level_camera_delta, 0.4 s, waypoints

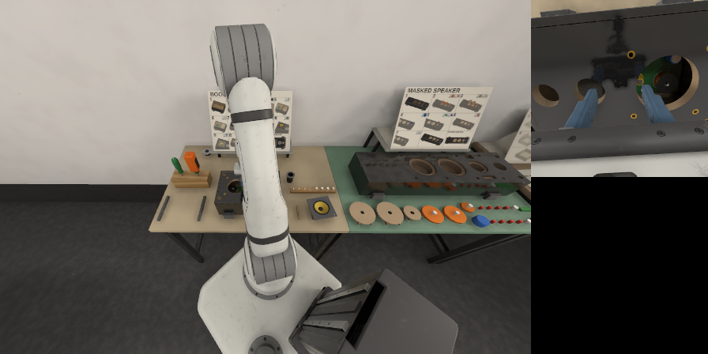R -75 663 497, 0 100 2, -100 0 0, 59. Base. Head -45 51. Camera 806, 0 78 63, 100 0 0

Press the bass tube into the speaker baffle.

R538479557499500500505 B500500500
